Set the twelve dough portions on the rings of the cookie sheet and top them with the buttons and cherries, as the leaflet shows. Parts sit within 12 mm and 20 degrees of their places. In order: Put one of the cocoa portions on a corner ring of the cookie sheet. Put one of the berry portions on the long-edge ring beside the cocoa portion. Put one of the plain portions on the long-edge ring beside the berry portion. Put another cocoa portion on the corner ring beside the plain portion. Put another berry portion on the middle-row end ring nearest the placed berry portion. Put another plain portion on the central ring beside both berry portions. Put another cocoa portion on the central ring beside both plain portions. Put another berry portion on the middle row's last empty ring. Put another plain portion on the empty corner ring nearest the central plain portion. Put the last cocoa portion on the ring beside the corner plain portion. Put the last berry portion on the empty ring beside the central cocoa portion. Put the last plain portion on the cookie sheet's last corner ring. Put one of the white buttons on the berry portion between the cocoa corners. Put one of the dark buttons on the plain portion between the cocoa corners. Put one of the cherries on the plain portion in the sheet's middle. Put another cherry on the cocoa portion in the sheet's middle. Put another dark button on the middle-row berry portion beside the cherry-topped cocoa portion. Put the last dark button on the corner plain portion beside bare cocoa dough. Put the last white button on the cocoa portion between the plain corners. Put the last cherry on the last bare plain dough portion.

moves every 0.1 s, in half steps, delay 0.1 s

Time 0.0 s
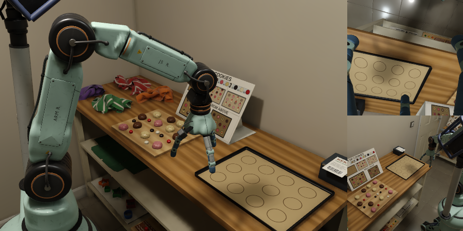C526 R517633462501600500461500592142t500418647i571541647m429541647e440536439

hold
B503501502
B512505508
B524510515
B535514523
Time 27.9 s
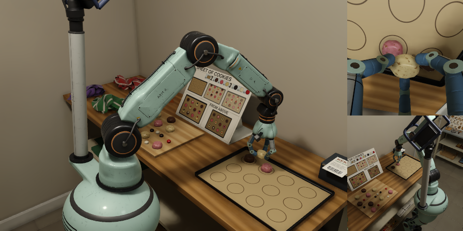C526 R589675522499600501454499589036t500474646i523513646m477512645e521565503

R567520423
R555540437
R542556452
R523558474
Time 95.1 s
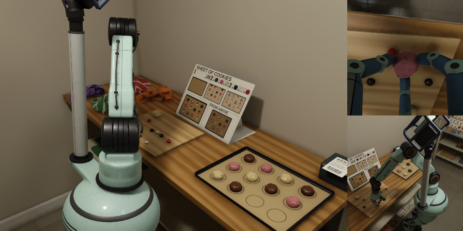C526 R441675602499600501475499597038t500473646i524514646m477513646e456552539

R579500422
R580500421
R578500420
R578500420
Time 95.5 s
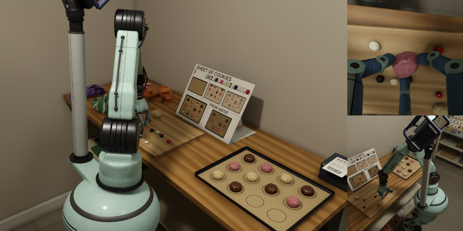C526 R459675585499600501475499597037t500474646i524514646m478512646e464545528

R580500421
R579500422
R580500421
R579500422m510496496
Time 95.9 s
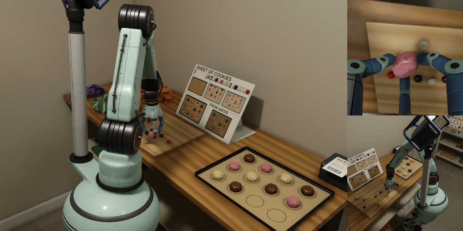C526 R476675567499600501475499597037t500474646i524514646m478512646e470541517

R580500421
R581500419
R579500422
R581500423498500499500
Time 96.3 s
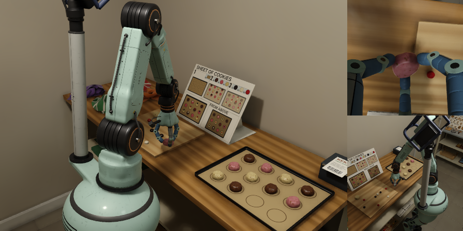C526 R496675548499600501475499597036t500474646i524514646m479513646e475538508

R581500423
R583500420
R581500419
R581500419
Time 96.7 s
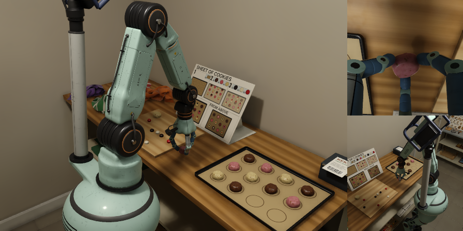C526 R511675533499600501475499597036t500474646i524514646m479513646e480538502

R581502423498500499500
R581502423
R582500422
R585500419
